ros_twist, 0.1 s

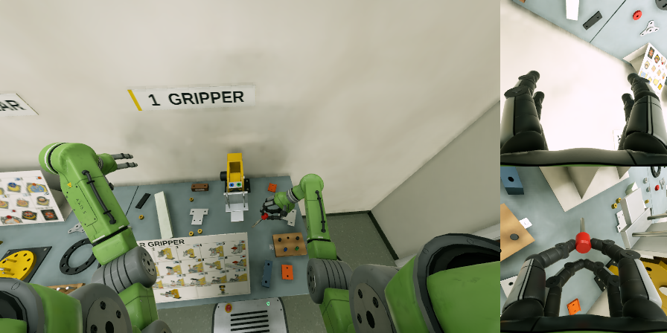R 450 -113 923, -1 61 -79, 45 71 54, 16, tips 18 -16 145, 18 16 146, -18 5 145, -18 -4 145. L 563 480 1160, 55 32 -77, -51 86 0, 126, tips 18 74 147, 18 -74 147, -18 -74 147, -18 74 147. Base. Camera 110 -6 1647, 65 -6 -76, -9 -100 0

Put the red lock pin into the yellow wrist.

right_twist: {linear: {x: 0.140, y: -0.010, z: 0.014}, angular: {x: 0.56, y: -0.17, z: -0.14}}
right_gripper: {position: 0.001}
right_thumb: {thumb_x: 0.000, thumb_y: 0.000, thumb_z: 0.000}
right_index: {index_x: 0.000, index_y: 0.000, index_z: 0.000}
right_middle: {middle_x: 0.000, middle_y: 0.000, middle_z: 0.000}
right_ring: {ring_x: 0.000, ring_y: 0.000, ring_z: 0.000}
left_twist: {linear: {x: 0.000, y: 0.000, z: 0.000}, angular: {x: 0.00, y: 0.00, z: 0.00}}
left_gripper: {position: 0.126}
left_thumb: {thumb_x: 0.000, thumb_y: 0.000, thumb_z: 0.000}
left_index: {index_x: 0.000, index_y: 0.000, index_z: 0.000}
left_middle: {middle_x: 0.000, middle_y: 0.000, middle_z: 0.000}
left_ring: {ring_x: 0.000, ring_y: 0.000, ring_z: 0.000}
cmd_vel: {linear: {x: 0.000, y: 0.000}, angular: {z: 0.00}}
